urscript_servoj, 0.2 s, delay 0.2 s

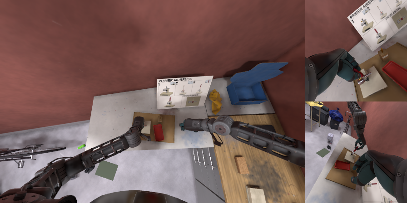R joints 75 70 -117 122 91 -28 -45, 330 -191 272, 0 1 -100, 12 99 1, 21, tips 15 29 124, 23 65 125, 6 65 125, -10 40 66. L joints -1 33 -56 114 -17 -69 71, 343 98 165, -1 -2 -100, -100 -6 1, 5, tips 15 -36 125, 24 -56 126, 5 -57 125, -10 -43 56. Torso joints 733. Base. Head 6 69. Camera 216 6 971, 36 4 -93, 11 -99 0
servoj([1.3052, 1.2250, -2.0360, 2.1298, 1.5828, -0.4800, -0.7817]) # right
rq_move(199) # right
set_thumb([0.015, 0.029, 0.124]) # right
set_index([0.023, 0.065, 0.125]) # right
set_middle([0.006, 0.065, 0.125]) # right
set_ring([-0.010, 0.040, 0.066]) # right
servoj([-0.0129, 0.5762, -0.9774, 1.9814, -0.2913, -1.2057, 1.2351]) # left
rq_move(241) # left
set_thumb([0.015, -0.036, 0.125]) # left
set_index([0.024, -0.056, 0.126]) # left
set_middle([0.005, -0.057, 0.125]) # left
set_ring([-0.010, -0.043, 0.056]) # left
set_torso([0.733])
set_base([0.000, 0.000, 0.0000])
set_head([0.1061, 1.1991])

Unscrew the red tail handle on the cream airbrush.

servoj([1.3059, 1.2256, -2.0354, 2.1311, 1.5828, -0.4800, -0.7815]) # right
set_thumb([0.015, 0.028, 0.124]) # right
servoj([-0.0883, 0.1918, -0.8281, 1.8032, -0.5726, -1.6970, 1.6945]) # left
rq_move(255) # left
set_thumb([0.018, -0.050, 0.120]) # left
set_index([0.022, -0.047, 0.123]) # left
set_middle([0.005, -0.052, 0.123]) # left
set_ring([-0.010, -0.044, 0.055]) # left
